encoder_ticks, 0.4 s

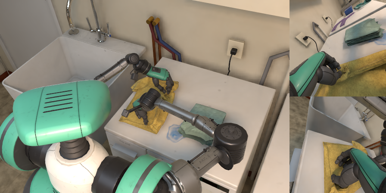R joints 90 28 -94 108 -115 56 -154, 447 64 875, 1 -9 -100, 52 85 -7, 33, tips 15 23 124, 21 71 125, 4 71 125, -13 72 122, -28 73 109. L joints 65 21 -44 63 83 -67 -44, 631 48 886, 1 -22 -98, -40 89 -20, 0, tips 15 -44 122, 20 -58 125, 3 -55 124, -13 -53 122, -28 -54 109. Torso joints 231. Base. Camera -197 -417 1831, 57 40 -71, 50 -86 -9
3076,2368,982,3272,735,2684,298,33,15,23,124,21,71,125,4,71,125,-13,72,122,-28,73,109,2788,2288,1545,2766,2996,1288,1552,0,15,-44,122,20,-58,125,3,-55,124,-13,-53,122,-28,-54,109,231,0,0,2048

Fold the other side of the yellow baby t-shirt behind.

3077,2375,995,3289,718,2684,346,34,15,22,124,21,71,125,4,71,125,-13,72,122,-27,74,109,2788,2288,1545,2766,2996,1288,1551,0,20,-69,108,20,-41,118,4,-50,121,-13,-53,122,-28,-54,109,231,0,0,2048
